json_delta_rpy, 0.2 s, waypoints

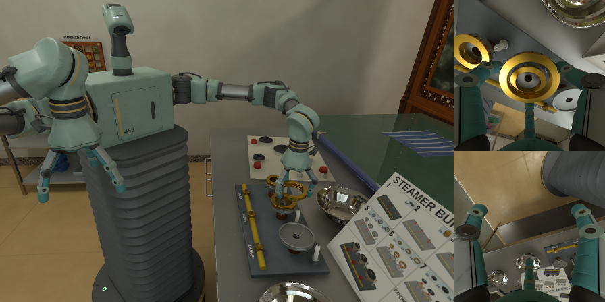R 368 -264 316, 0 0 -100, 0 100 0, 142, tips 0 -82 147, 71 41 147, -71 41 147. L 546 284 130, -1 0 -100, 93 38 0, 96, tips 0 56 147, 49 -28 146, -48 -27 147. Base. Camera 919 -395 641, -63 63 -45, 70 72 2

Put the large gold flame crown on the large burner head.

{"right": {"position": {"x": -0.3, "y": -0.3, "z": 0.0}}, "left": {"position": {"x": 57.1, "y": -65.7, "z": 1.5}, "rotation": {"roll": 0.0, "pitch": -0.5, "yaw": 0.0}, "grip": 0.57, "thumb": {"thumb_x": 0.0, "thumb_y": -10.6, "thumb_z": -0.3}, "index": {"index_x": -15.8, "index_y": 8.6, "index_z": -1.2}, "middle": {"middle_x": 16.0, "middle_y": 7.1, "middle_z": -2.0}}}
